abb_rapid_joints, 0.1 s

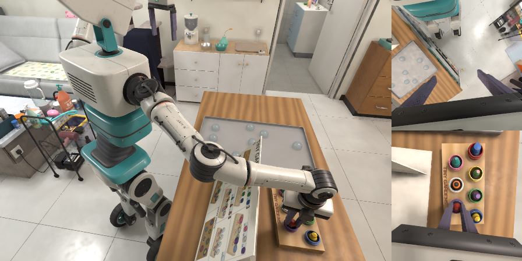R joints 115 111 -118 55 -86 79 -76, 164 -772 61, 13 6 -99, 37 -93 -1, 23. L joints 143 15 -114 72 140 -101 51, 431 89 468, 0 0 -100, 0 100 0, 128. Torso joints 389. Base. Camera -345 -760 781, 60 50 -63, 64 -77 0
T_ROB_R: MoveAbsJ [114.8,110.7,-118.4,55.0,-86.1,79.3,-76.3], vmax, fine, tool0;
T_ROB_R: g_MoveTo 23.0;
T_ROB_L: MoveAbsJ [143.4,15.4,-113.5,72.1,139.9,-101.4,50.8], vmax, fine, tool0;
T_ROB_L: g_MoveTo 128.0;
Set_torso [388.7];
Set_base [0.0,0.0,0.0];

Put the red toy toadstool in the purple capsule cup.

T_ROB_R: MoveAbsJ [114.9,110.6,-118.8,54.8,-85.9,79.2,-76.9], vmax, fine, tool0;
T_ROB_R: g_MoveTo 37.0;
T_ROB_L: MoveAbsJ [143.4,15.4,-113.5,72.0,139.9,-101.4,50.8], vmax, fine, tool0;
